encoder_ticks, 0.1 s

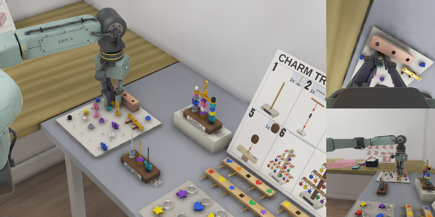R joints -57 91 88 88 -91 -92 -43, 779 133 28, 0 0 -100, 22 -98 0, 15. Torso joints 611. Base. Camera -168 -657 935, 67 43 -61, 56 -83 2
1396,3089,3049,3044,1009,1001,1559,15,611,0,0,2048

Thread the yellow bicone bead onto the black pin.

1396,3094,3043,3044,1004,994,1559,10,611,0,0,2048
